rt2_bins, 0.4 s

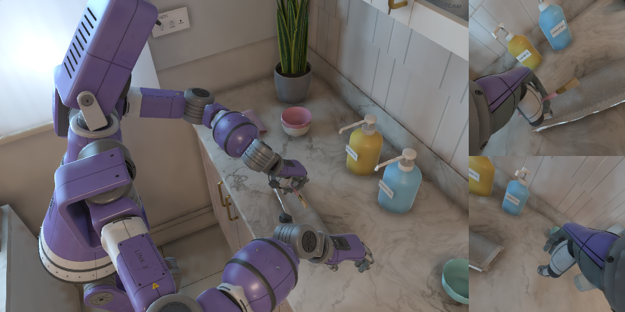R 479 -409 142, 14 -2 -99, 98 -14 14, 36, tips 15 21 124, 21 72 125, 4 72 125, -13 73 121. L 509 -105 62, 0 1 -100, -100 -6 0, 0, tips 17 -35 106, 19 -56 108, 7 -45 63, -10 -43 56. Camera 132 -775 983, 21 68 -70, 92 -38 -9

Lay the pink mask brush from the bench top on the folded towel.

0 128 128 128 128 128 128 158 128 128 128 128 128 128 128 128 128 128 128 128 128 89 113 128 127 108 255 128 128 128 128 128 128 128 128 128 128 128 128
